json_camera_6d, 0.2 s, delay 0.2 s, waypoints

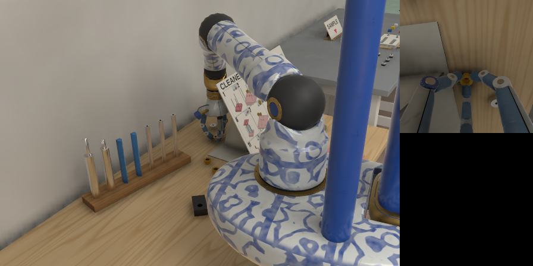R 57 9 1560, 3 88 48, -32 -45 84, 18, tips 0 -17 146, 15 8 146, -15 9 147. Base. Camera 785, -5 -87 -48
{"arm": {"position": [0.057, 0.009, 1.560], "rotation": [-0.949, 0.179, -0.261, -0.315, -0.449, 0.836], "gripper": 0.018, "thumb": [0.000, -0.017, 0.146], "index": [0.015, 0.008, 0.146], "middle": [-0.015, 0.009, 0.147]}, "base": [0.000, 0.000, 0.000]}

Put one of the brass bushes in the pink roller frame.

{"arm": {"position": [0.056, -0.020, 1.544], "rotation": [-0.947, 0.183, -0.262, -0.318, -0.444, 0.838], "gripper": 0.003, "thumb": [0.000, -0.008, 0.143], "index": [0.005, 0.002, 0.141], "middle": [-0.004, 0.002, 0.141]}, "base": [0.000, 0.000, 0.000]}
